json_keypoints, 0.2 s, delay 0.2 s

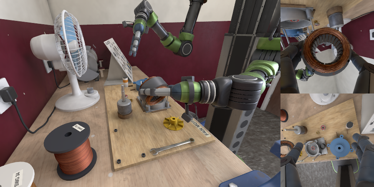R 542 -95 222, 36 17 -92, -20 -94 -26, 117, tips 0 -68 146, 12 66 147, -12 66 147. L 556 195 134, 47 -85 -26, 87 39 29, 91, tips 0 53 145, 12 -55 146, -12 -55 146. Base. Camera 721 562 322, -27 -86 -44, -95 32 -3
{"right": {"points": [498.2, -116.0, 332.2, 555.4, -30.5, 240.0, 527.9, -159.7, 204.6], "thumb": [0.0, -67.6, 146.0], "index": [11.5, 66.2, 147.1], "middle": [-11.5, 66.2, 147.1]}, "left": {"points": [499.8, 296.6, 165.0, 604.1, 216.8, 149.8, 507.1, 173.5, 117.3], "thumb": [0.0, 53.1, 145.1], "index": [11.5, -54.8, 146.4], "middle": [-11.5, -55.4, 146.5]}, "base": [0.0, 0.0, 0.000]}

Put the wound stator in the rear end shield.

{"right": {"points": [548.3, -29.3, 335.9, 572.2, 79.9, 254.1, 572.4, -47.8, 200.8], "thumb": [0.0, -68.5, 145.7], "index": [11.5, 67.3, 147.0], "middle": [-11.5, 67.3, 147.0]}, "left": {"points": [496.4, 295.5, 152.8, 604.4, 225.0, 161.2, 527.9, 171.0, 137.9], "thumb": [0.0, 0.4, 131.5], "index": [11.5, -8.5, 138.5], "middle": [-11.5, -9.0, 139.6]}, "base": [0.0, -0.1, 0.000]}
